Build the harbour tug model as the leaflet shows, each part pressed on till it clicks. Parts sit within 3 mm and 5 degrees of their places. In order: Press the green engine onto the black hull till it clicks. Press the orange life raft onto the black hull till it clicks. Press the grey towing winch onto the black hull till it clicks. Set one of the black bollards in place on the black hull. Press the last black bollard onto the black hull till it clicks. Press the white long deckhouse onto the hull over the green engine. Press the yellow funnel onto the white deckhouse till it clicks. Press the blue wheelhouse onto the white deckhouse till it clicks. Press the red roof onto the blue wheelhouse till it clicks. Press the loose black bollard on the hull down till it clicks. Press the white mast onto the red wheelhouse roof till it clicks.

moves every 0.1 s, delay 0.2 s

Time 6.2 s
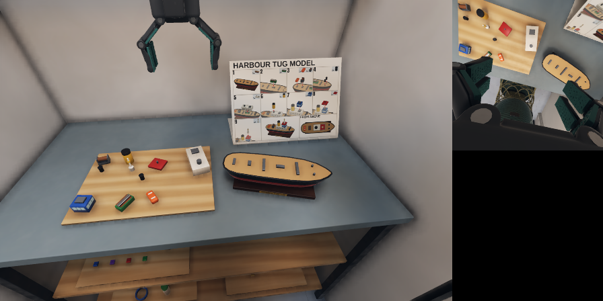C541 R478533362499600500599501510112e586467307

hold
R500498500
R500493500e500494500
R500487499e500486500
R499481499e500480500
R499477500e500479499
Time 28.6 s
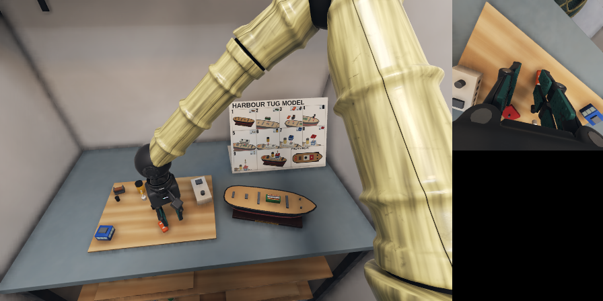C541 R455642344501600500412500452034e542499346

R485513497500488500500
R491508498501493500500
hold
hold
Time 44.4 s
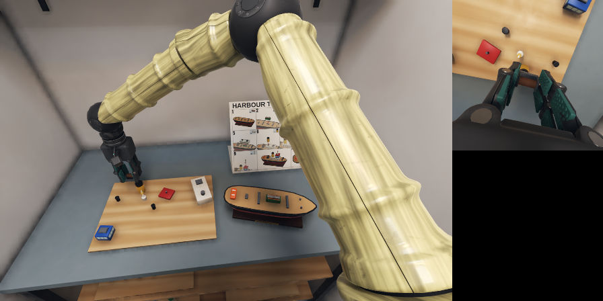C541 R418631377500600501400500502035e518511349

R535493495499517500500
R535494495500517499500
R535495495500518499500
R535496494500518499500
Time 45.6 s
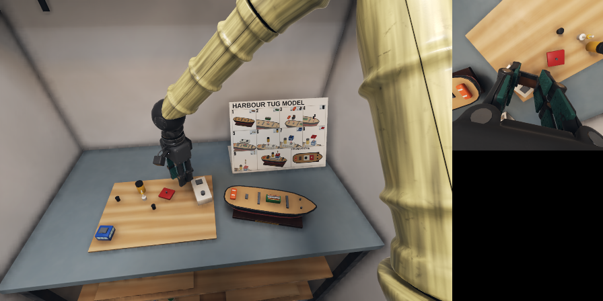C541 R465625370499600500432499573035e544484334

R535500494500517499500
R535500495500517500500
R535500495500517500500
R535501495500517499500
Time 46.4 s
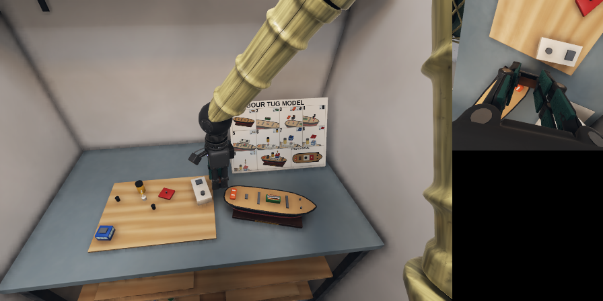C541 R496625366500600500478500598035e555472322

R534506495500517499500
R532509495500516499500
R523514496500511499500
R513516498500506500500
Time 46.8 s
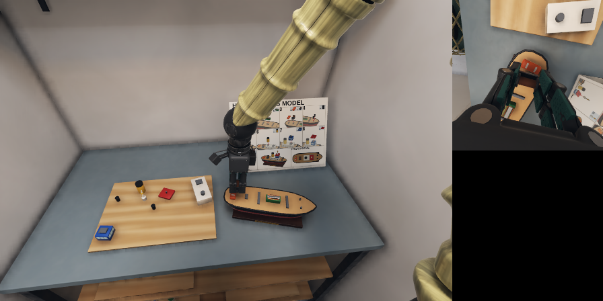C541 R511627364499600500505500600035e559469317

R505510499
R501503500500501499500
hold
hold
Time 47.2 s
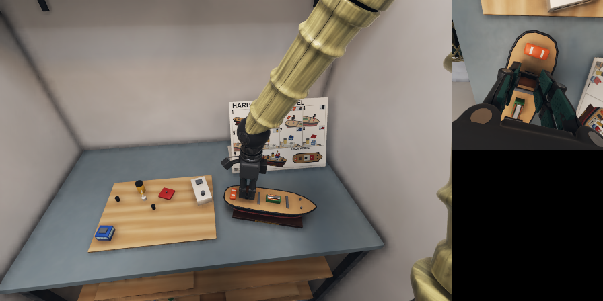C541 R518633362500600500517500599035e558470319

R499504501
R498507501
R498507501
R499505500
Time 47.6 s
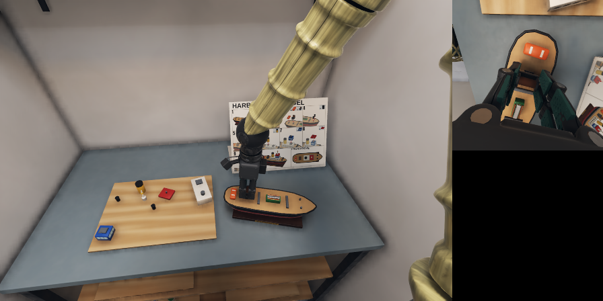C541 R518634363500600500517500599035e556471319

R500505500
R500506500
R500507500
R500510500
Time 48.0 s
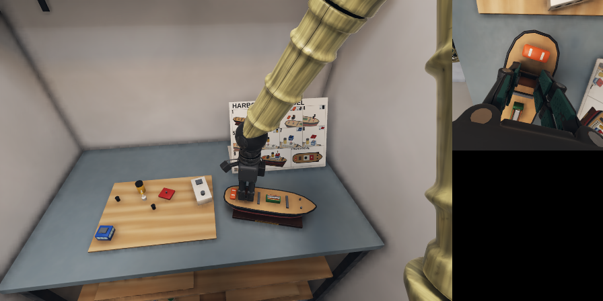C541 R517637363500600500517500599035e554472321

R500510500
R500511500
R500512500
hold
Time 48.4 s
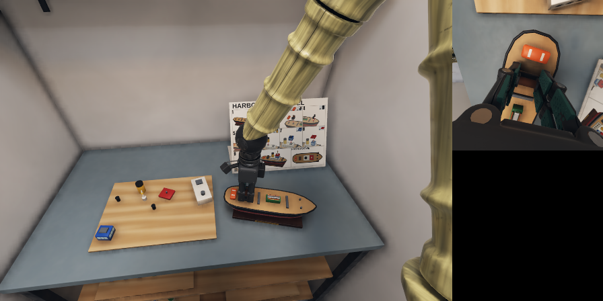C541 R517638363500600500517500599035e554473323

hold
R500505499
R500500499
R500498499
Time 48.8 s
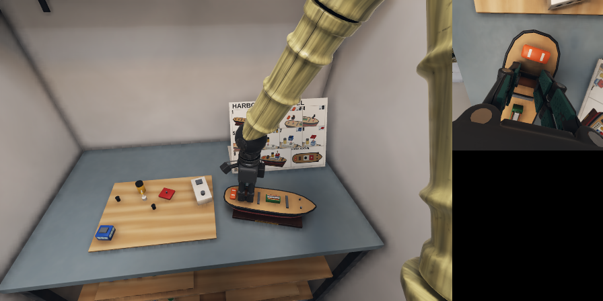C541 R517638364500600500517499599035e553473323

hold
hold
R500498500500500500500
R500499500500500500510
R500500500
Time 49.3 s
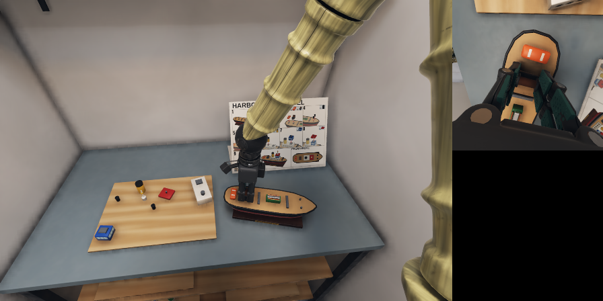C541 R517638363500600500517500599035e553473322

hold
hold
R500495499
R500484499
R492475500
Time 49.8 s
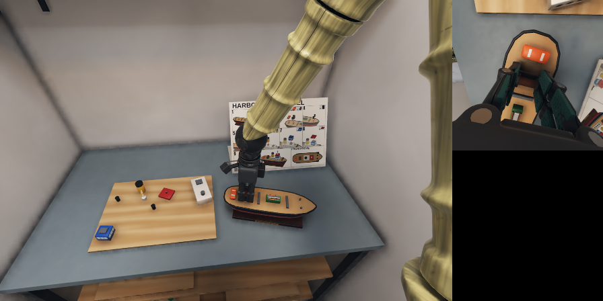C541 R517638363500600500517500599040e553473322

R480472501500501500500
R466478503500503500500e493494492
R454488504500504500500e478500500
R448496504499505500500e466504503
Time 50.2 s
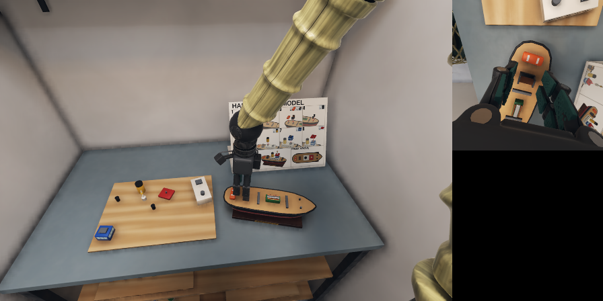C541 R511627363500600501518499598045e556468316

R447498504499506500500e462506503
R447499504500507500500e462507503
R448501504501507501500e462508503
R447502504500507501500
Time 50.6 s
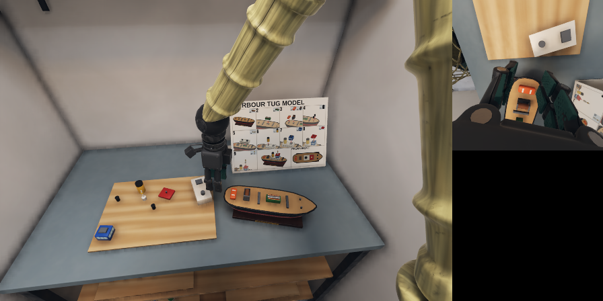C541 R489625365501600500526500596045e543469316

R447502504500508501500
R447503504500508501500
R447505503501508501500
R448506504501508500500
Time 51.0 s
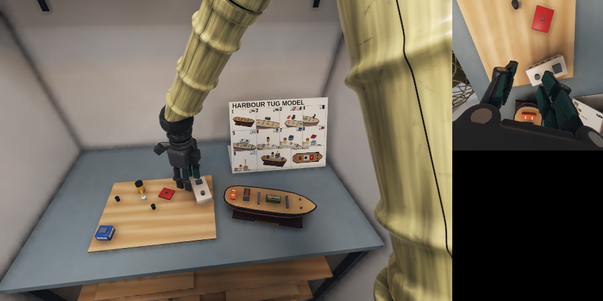C541 R466625367500600500537500593045e525473317

R448507503500508500500e473520510
R448508503500508501500e486525521
R449509505501507501500e489528525
R448509504501507501500e489531527
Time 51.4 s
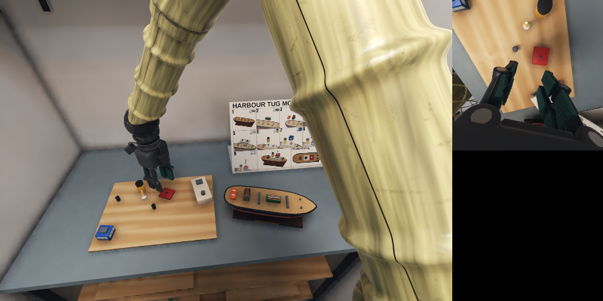C541 R443628368501600500549500587045e509481319

R447510503500507501500e488535528
R448512504500506501500e487539527
R449513504501505501500e487543527
R453518503501505501500e487547527
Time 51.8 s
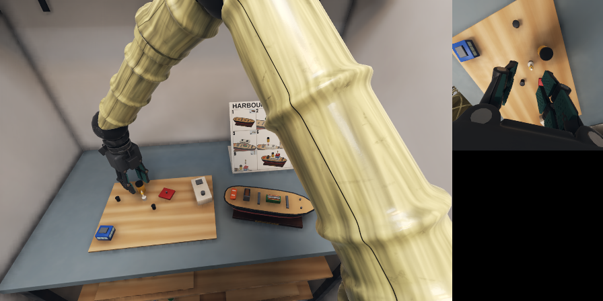C541 R420632370501600499558500582045e504495330

R459525503501504501500e488552527
R469528503e492549524
R481525502500501501500e496538518
R491516500e499524512
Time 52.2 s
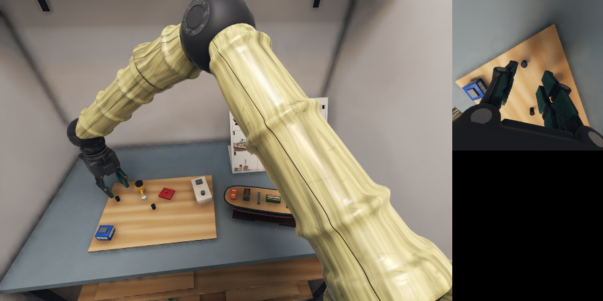C541 R400641371501600500563500578045e498515342

R497507499e500510505
R500501500501500500500e501502501
hold
R500500500
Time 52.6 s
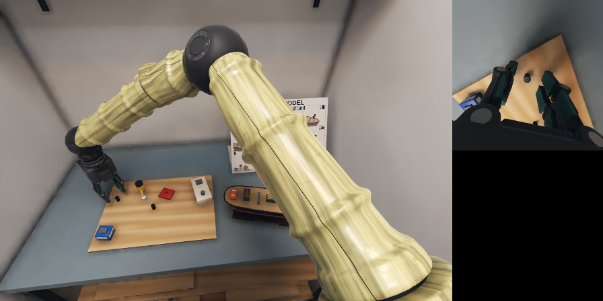C541 R397647372500600500564500577045e496527347

R499504501500500500484
R499512502
R499517502
R499516501e500514506
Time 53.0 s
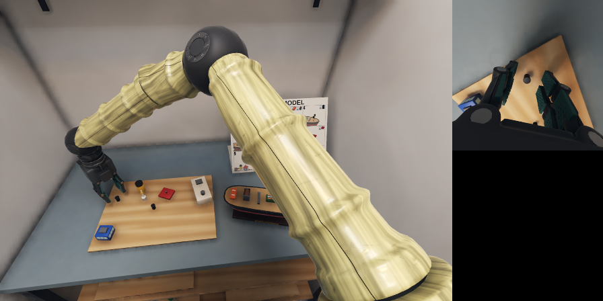C541 R396648372500600500564500577045e496527347

R499510500e503511506
R500505500
hold
hold
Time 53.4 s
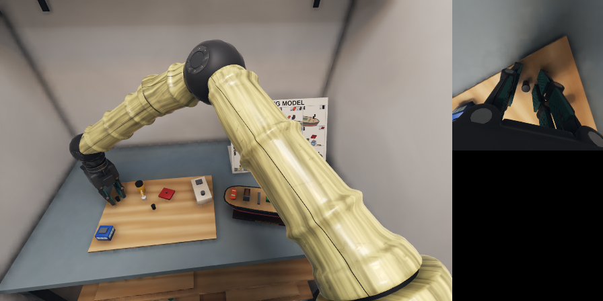C541 R396654372500600500564500577029e495533349

hold
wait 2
R500499500500500501471
hold
R500500500500501500500
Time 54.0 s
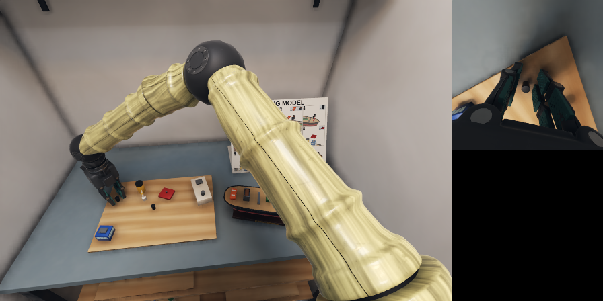C541 R396654372500600500564500577029e495533349

hold
R500500499
hold
hold
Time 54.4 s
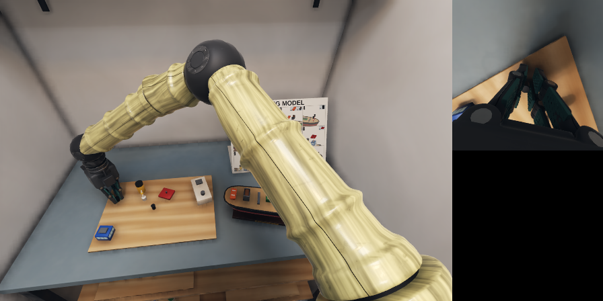C541 R396654373500600500564500576013e496533349

hold
Re497497497
Re492490491
Re488486487
Re490489489
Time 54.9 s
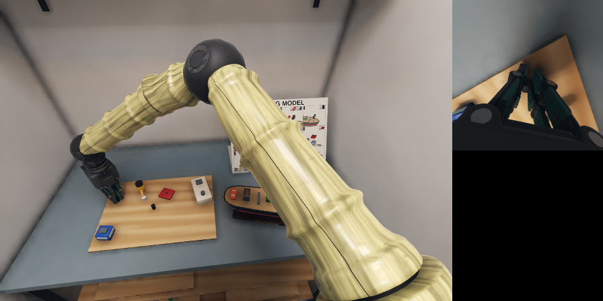C541 R396654372500600500565500576012e495532349

hold
hold
hold
R501490500e508498504
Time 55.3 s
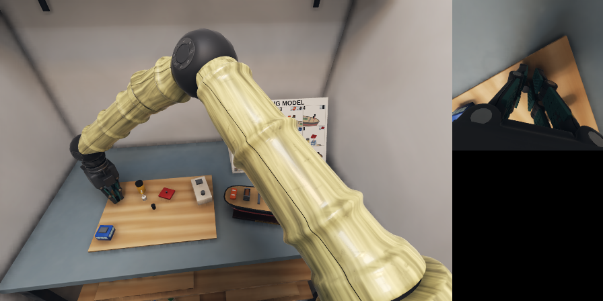C541 R396654372500600500564500577012e491528345

R504478499e516493507
R516469499500501500500e524481505
R528466498500503500500e530470501
R536466496500504500500e534464498
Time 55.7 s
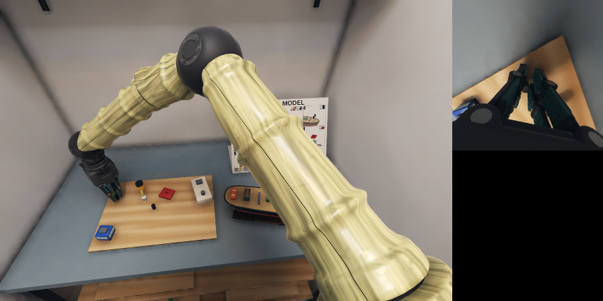C541 R397650372500600500564500576012e495527346

R541469495499505500500e536464497
R546476495499507499500e538467497
R550484495499508499500e538471496
R552488494499508499500
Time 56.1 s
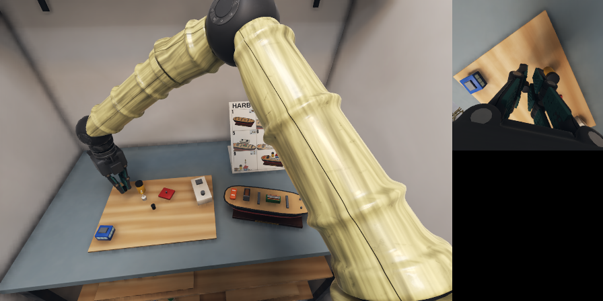C541 R411635371499600501569500573012e509512346

R552489494500509499500e532469488
R552490494500510499500e531470486
R552491494499510499500
R553492494499510500500
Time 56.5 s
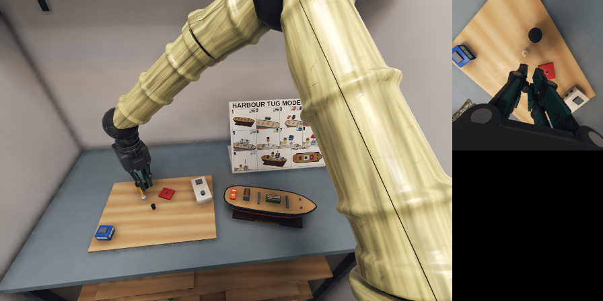C541 R433629368499600501577500564012e525498342

R553493495499511500500e536478488
R552493494500512499500e535480487
R552493494500512499500
R552493494500511499500
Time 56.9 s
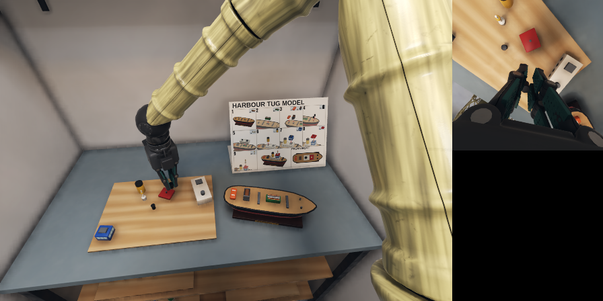C541 R456626366499600500586501551012e540487336

R553493494499512499500
R552495494499512499500e535486484
R552496495500512499500e535487484
R552496495500512499500e534487482
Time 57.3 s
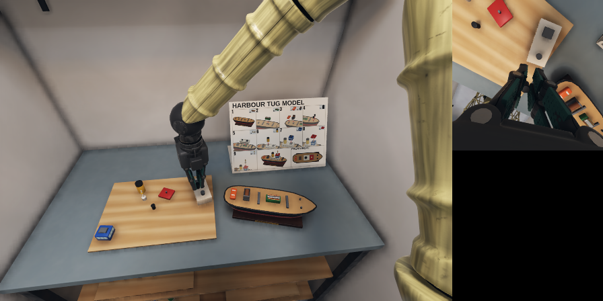C541 R479623363499600501594501535012e555478329

R552496494500511499500
R552498494500511499500
R552500494500511499500e531492482
R552502494500510499500
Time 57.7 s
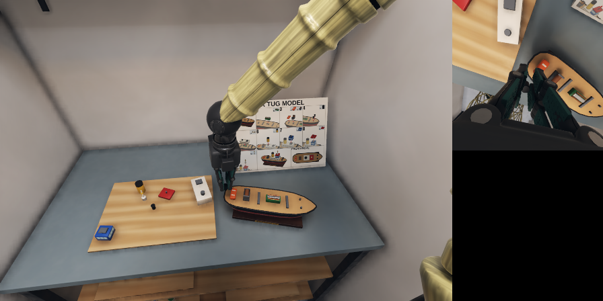C541 R502621360499600501598501518012e571473321

R552504495500510499500
R551506494500510499500e528498484
R551506494500509499500e529499484
R552508495500508499500
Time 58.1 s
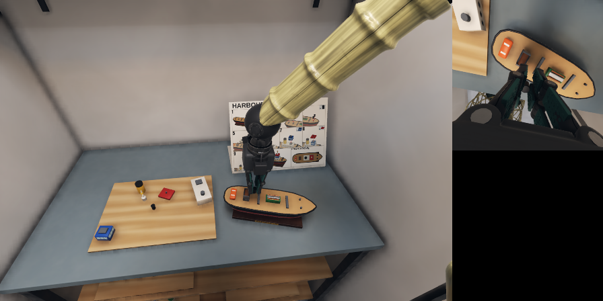C541 R525622358499600501600501502012e584470312

R551509495500507499500
R547512495500506499500e523504490
R542515496500505499500
R532517497500504499500
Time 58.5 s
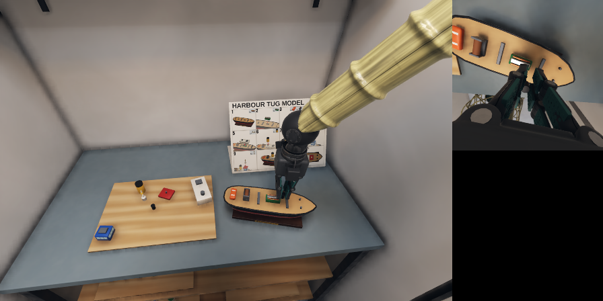C541 R547626355499600500599501489012e597470306

R519516498
R508509499500501499500
hold
hold
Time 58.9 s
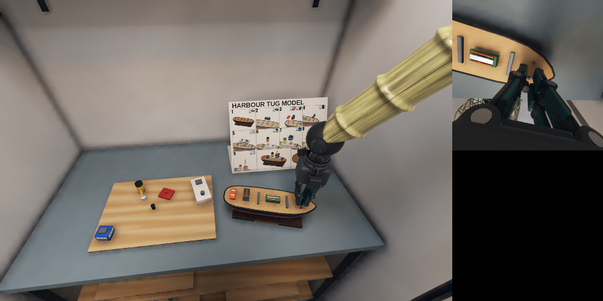C541 R561633354499600501599501483012e603472305

R500500500
R499501500
R500504501
R501507501
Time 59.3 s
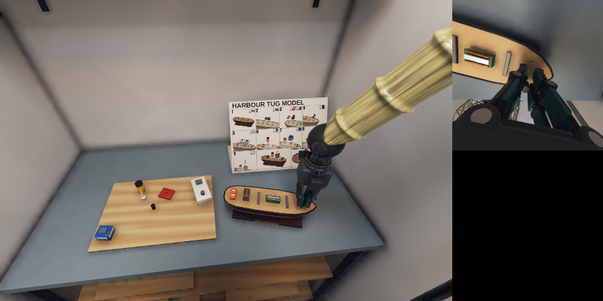C541 R562633354500600501599500483012e602473306

R501507501499500500500
R500506500
R499506500
R499507500
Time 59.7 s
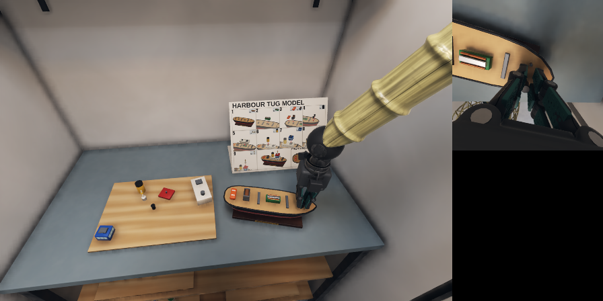C541 R563636354500600500599500483012e602474308

R499510500
R500513500e492505511
R500515502e490505512
R500514503e489504512
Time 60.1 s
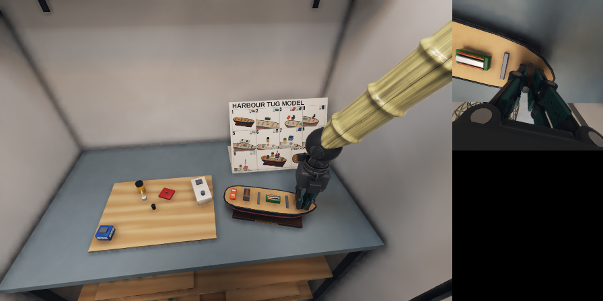C541 R563638354500600499599500483013e601475311

Re492502508
hold
hold
hold
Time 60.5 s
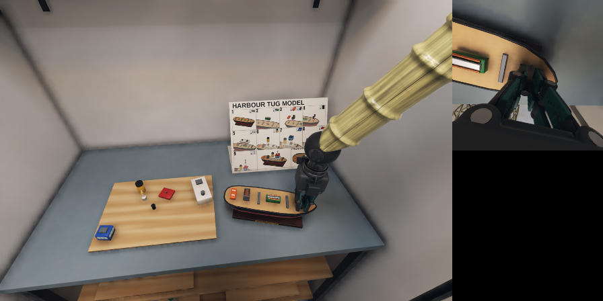C541 R563640354500600499599500483012e600476313

R500503500
R500499500501500500500
hold
hold
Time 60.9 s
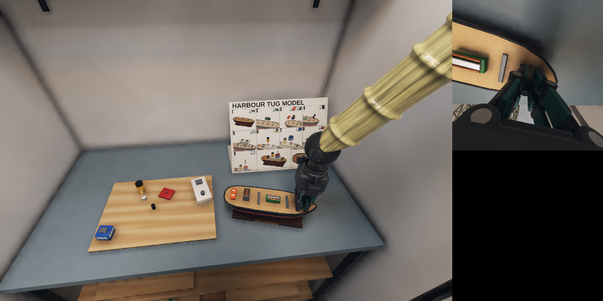C541 R563640354500600499599500483012e600476313

hold
hold
R500500500500500500516
hold
hold
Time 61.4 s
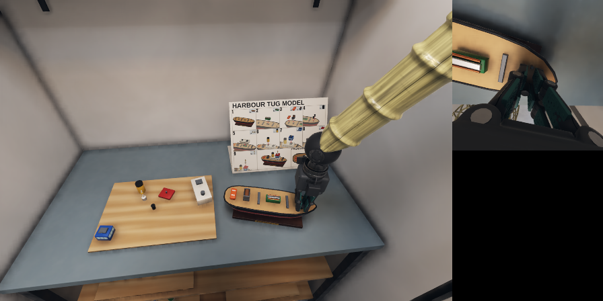C541 R563640354500600499599500483012e599475312

R500500500
R500491500e506497491
R498480500501500500500e511492481
R490472499e508489478
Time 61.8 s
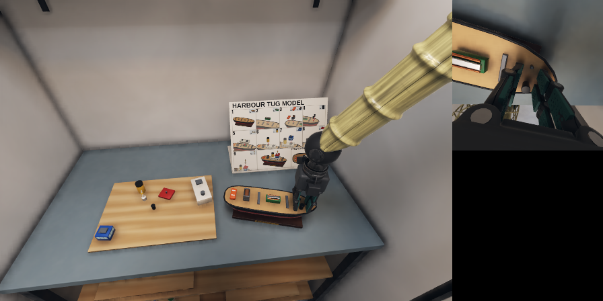C541 R563640354500600499599500483028e599475312

R478470501500501500500e500488481
R464477503500502499500e484490495
R454487504500503499500e470492508
R450492504500503500500e464494513
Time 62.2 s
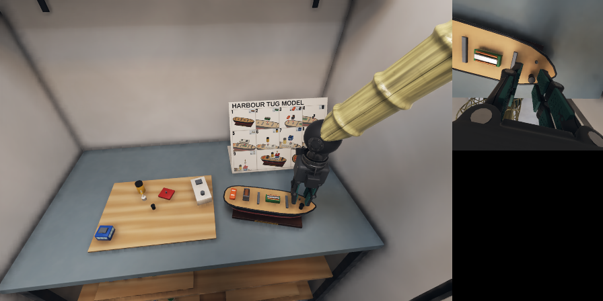C541 R558629354500600500598500482029e602471304

R449494504500503501500
R450494504500504501500
R449495504500505501500
R448497504500505501500e464501513
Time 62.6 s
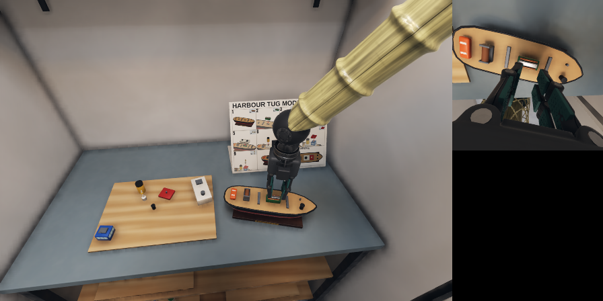C541 R537624356501600500597499478029e586468308

R448498505500504501500e466503513
R449500505500505501500e463504512
R449503504500505501500
R449507504500505501500
